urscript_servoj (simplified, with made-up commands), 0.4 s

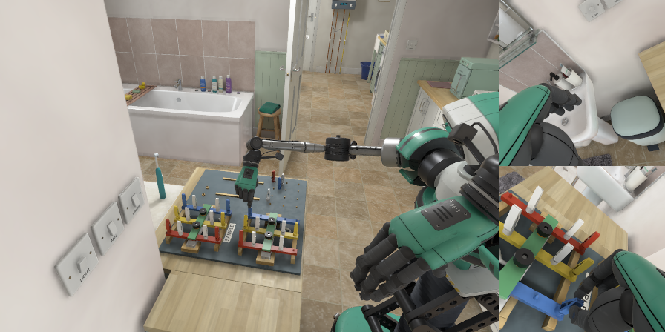R joints 75 42 -51 54 98 -82 -66, 620 -286 105, 2 4 -100, 33 94 5, 2, tips 15 35 124, 17 58 126, 7 45 62, -10 43 56, -22 42 51. L joints 119 58 -55 85 -100 111 -157, 472 346 483, 0 0 -100, -100 0 0, 96, tips 15 12 123, 21 -106 124, 4 -106 125, -13 -107 122, -28 -104 102. Torso joints 250. Base. Camera 707 603 831, -8 -84 -53, -100 9 1
right: servoj([1.3024, 0.7293, -0.8860, 0.9511, 1.7150, -1.4245, -1.1496])
right: rq_move(250)
right: set_thumb([0.015, 0.035, 0.124])
right: set_index([0.017, 0.058, 0.126])
right: set_middle([0.007, 0.045, 0.062])
right: set_ring([-0.010, 0.043, 0.056])
right: set_little([-0.022, 0.042, 0.051])
left: servoj([2.0700, 1.0105, -0.9562, 1.4904, -1.7508, 1.9409, -2.7368])
left: rq_move(0)
left: set_thumb([0.015, 0.012, 0.123])
left: set_index([0.021, -0.106, 0.124])
left: set_middle([0.004, -0.106, 0.125])
left: set_ring([-0.013, -0.107, 0.122])
left: set_little([-0.028, -0.104, 0.102])
set_torso([0.250])
set_base([0.000, 0.000, 0.0000])

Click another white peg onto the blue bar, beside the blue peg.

right: servoj([1.2670, 0.9320, -0.8600, 1.2589, 1.6696, -1.3080, -0.7408])
right: rq_move(226)
right: set_thumb([0.015, 0.029, 0.125])
right: set_index([0.015, 0.066, 0.126])
right: set_middle([0.007, 0.043, 0.069])
right: set_ring([-0.010, 0.042, 0.060])
right: set_little([-0.021, 0.040, 0.056])
set_base([0.000, 0.000, 0.0002])
